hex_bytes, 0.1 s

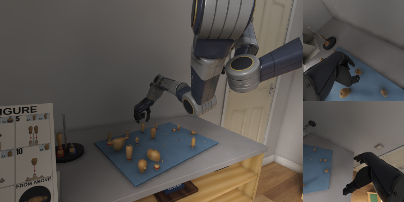R 324 25 835, 0 100 0, -19 0 98, 96, tips 15 -12 123, 21 106 124, 4 106 125, -13 107 122, -28 104 102. L -37 309 861, 11 98 17, 97 -14 20, 19, tips 15 -23 124, 16 -70 125, 6 -44 74, -10 -40 66, -21 -39 60. Base. Camera 394, 1 22 97, 100 -4 0

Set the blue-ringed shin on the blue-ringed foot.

8008008008008008000008008008008008008008008008008008008008008008007F87FC852800800800CD3800800800800800800800800800800800800800800800800800800
